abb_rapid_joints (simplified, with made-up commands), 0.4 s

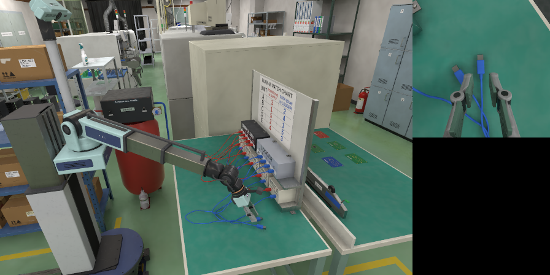R joints 33 80 180 180 2 -50 -4, 827 -495 63, 43 -25 -87, -50 -87 0, 24. Torso joints 715. Base. Camera 505 -1264 861, 14 89 -44, 98 -18 -4
MoveAbsJ [32.9,79.9,180.2,180.2,2.0,-49.9,-4.1], v10, fine, tool0;
g_MoveTo 24.0;
Set_torso [715.0];
Set_base [0.0,0.0,0.0];

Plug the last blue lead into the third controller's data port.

MoveAbsJ [32.6,77.3,196.5,196.5,1.0,-47.3,-2.5], v200, fine, tool0;
Set_base [0.2,0.0,0.0];
